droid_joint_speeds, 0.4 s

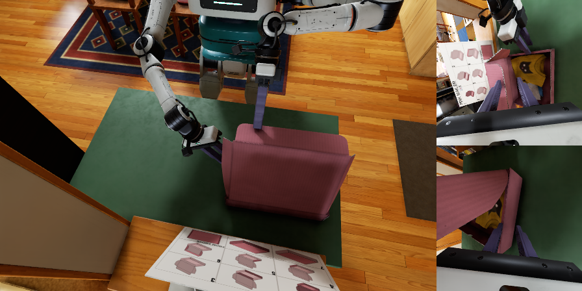R joints 73 3 -75 44 -84 67 31, 594 79 74, 1 56 -83, 3 -83 -56, 37. L joints 109 44 -96 116 67 -80 -13, 554 173 281, 64 3 -77, -77 -4 -64, 45. Torso joints 329. Base. Camera 986 180 903, -46 -15 -87, -22 97 -5

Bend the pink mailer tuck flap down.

[0.00, 0.00, 0.00, 0.00, 0.00, 0.00, 0.00, 0.72, -0.03, 0.02, -0.02, 0.08, -0.05, 0.00, 0.07, 0.65, 0.000, 0.000, 0.000, 0.000]
